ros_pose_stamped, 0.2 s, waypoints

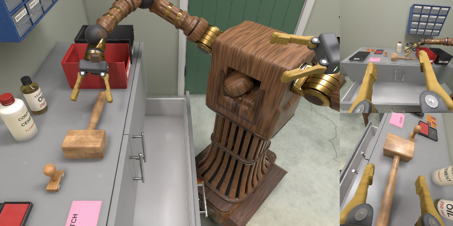R 602 -270 899, 55 48 -68, 71 -70 7, 100. L 332 180 1126, 70 -71 -7, -66 -68 31, 100. Camera 876 367 1429, -52 -52 -68, -71 71 0
right_pose: {position: {x: 0.6018, y: -0.2697, z: 0.8995}, orientation: {x: -0.841, y: -0.365, z: -0.379, w: 0.123}}
right_gripper: {position: 0.0998}
left_pose: {position: {x: 0.3319, y: 0.1796, z: 1.1261}, orientation: {x: 0.712, y: -0.170, z: 0.579, w: 0.359}}
left_gripper: {position: 0.1000}

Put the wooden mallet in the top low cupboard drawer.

right_pose: {position: {x: 0.6075, y: -0.2661, z: 0.8744}, orientation: {x: -0.841, y: -0.365, z: -0.379, w: 0.123}}
right_gripper: {position: 0.0620}
left_pose: {position: {x: 0.3319, y: 0.1795, z: 1.1260}, orientation: {x: 0.711, y: -0.171, z: 0.579, w: 0.359}}
